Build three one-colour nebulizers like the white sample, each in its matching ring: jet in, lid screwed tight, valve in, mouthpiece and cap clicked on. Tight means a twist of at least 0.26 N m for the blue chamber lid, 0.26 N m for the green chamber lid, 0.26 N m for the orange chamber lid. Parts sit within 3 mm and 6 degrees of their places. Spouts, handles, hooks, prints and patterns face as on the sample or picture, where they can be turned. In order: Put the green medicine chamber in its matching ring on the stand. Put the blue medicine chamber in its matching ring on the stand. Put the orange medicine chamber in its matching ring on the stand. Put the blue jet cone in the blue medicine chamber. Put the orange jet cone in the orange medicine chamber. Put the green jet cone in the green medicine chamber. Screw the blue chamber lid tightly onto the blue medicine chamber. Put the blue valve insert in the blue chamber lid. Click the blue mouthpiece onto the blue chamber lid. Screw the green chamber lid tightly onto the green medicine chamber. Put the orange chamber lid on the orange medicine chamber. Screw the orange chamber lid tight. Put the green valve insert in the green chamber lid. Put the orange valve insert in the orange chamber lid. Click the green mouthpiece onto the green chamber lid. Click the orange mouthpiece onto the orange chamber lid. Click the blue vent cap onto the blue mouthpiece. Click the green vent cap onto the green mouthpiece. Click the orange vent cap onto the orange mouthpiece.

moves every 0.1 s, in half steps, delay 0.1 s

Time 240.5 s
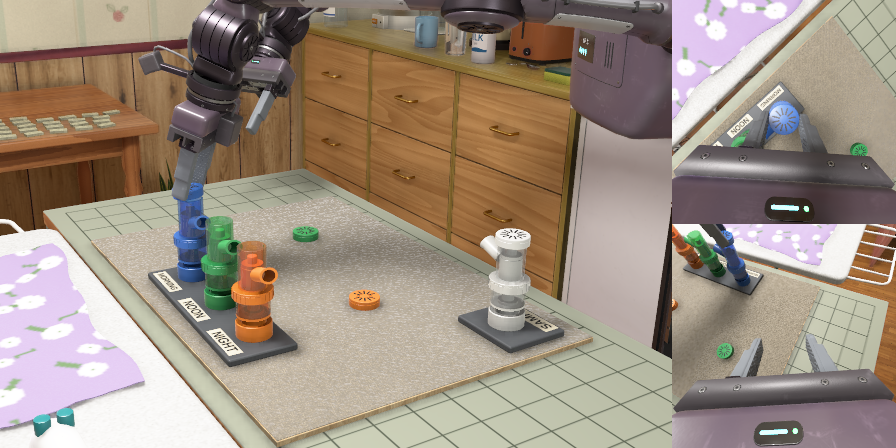C520 R460585608464571439414500551058e554524684 L452589537472595511529497596040e546519514

L512508495500500502500
L510508497499500510500
L506506498501500518500
hold
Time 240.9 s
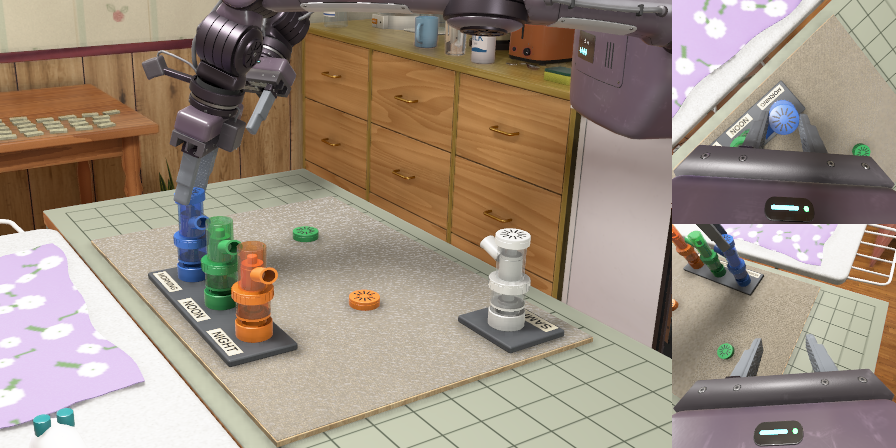C520 R460585608464571439414500551058e554524684 L453590536470595510529499596040e546519508

L506498498502500504500
hold
hold
hold
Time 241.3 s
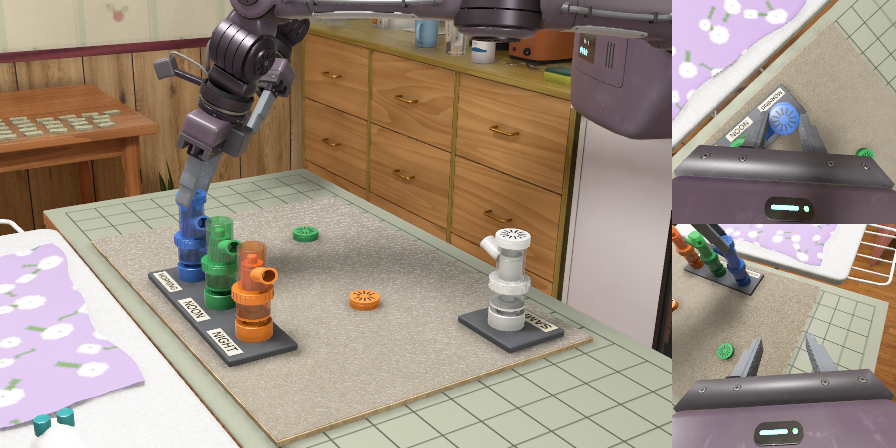C520 R460585608464571439414500551058e554524684 L453591536464593511529500596040e548520500

hold
L504504494
L506510496500500498500
L506518496498500496500
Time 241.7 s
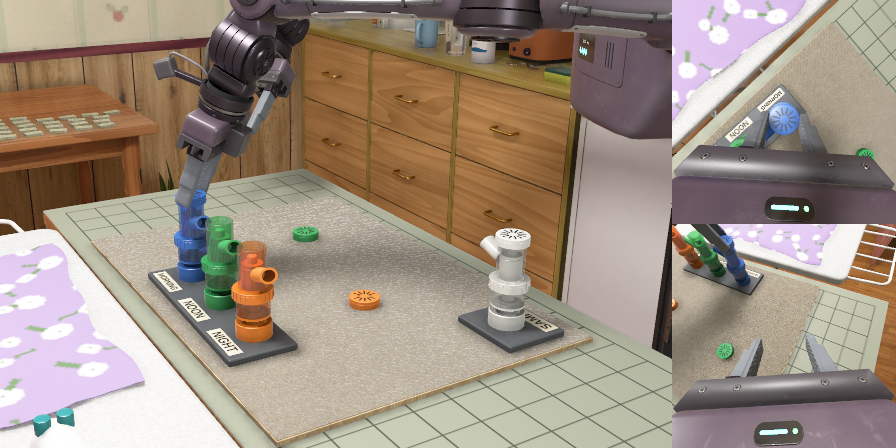C520 R460585608464571439414500551058e554524684 L453591536464593511529500596040e548520500

L508528497
L508534495498500494500
L509536493499500492500
L511538493
